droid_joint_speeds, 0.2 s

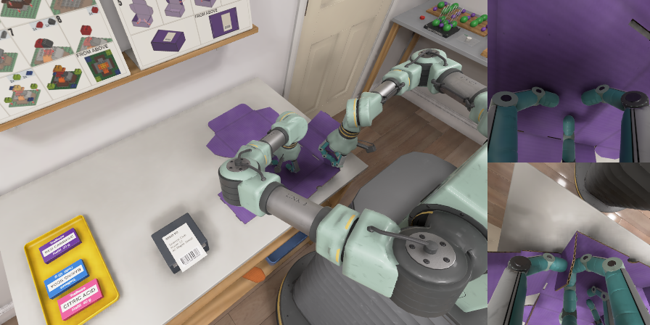R joints 77 33 -99 124 98 -101 35, 387 -116 855, 8 0 -100, 0 100 0, 0, tips 0 -11 132, 6 4 132, -4 4 132. L joints 72 16 -95 90 92 -83 -19, 500 -1 802, 10 -14 -98, 51 86 -7, 38, tips 0 28 130, 20 -12 129, -25 -15 132. Torso joints 387. Base. Camera 115 498 1624, 46 -37 -80, -60 -80 2

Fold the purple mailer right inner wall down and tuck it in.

[-0.04, -0.08, 0.11, -0.63, 0.21, 0.11, -0.61, 0.96, 0.000, 0.000, 0.000, 0.000, 0.000, 0.000, 0.000, 0.000, 0.000, 0.00, -0.01, 0.00, -0.01, 0.01, 0.00, 0.00, 0.70, 0.000, 0.000, 0.000, 0.000, 0.000, 0.000, 0.000, 0.000, 0.000, 0.000, 0.000, 0.000, 0.00]
